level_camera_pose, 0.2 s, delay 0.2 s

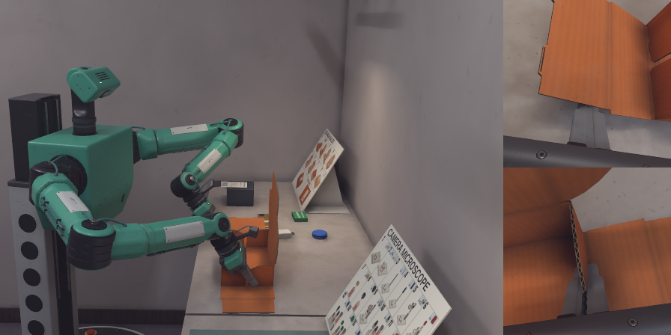R 20 738 1505, 54 83 11, 4 11 -99, 2. L -83 713 1819, 64 76 -12, -4 -12 -99, 0. Base. Camera 757, 1 26 97, 100 -2 0
R505684626554583511504511401002 L479678705564576488496488401000 B500500500

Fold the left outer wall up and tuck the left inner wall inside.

R505687626555584502504500400001 L481668696558576472487475404000
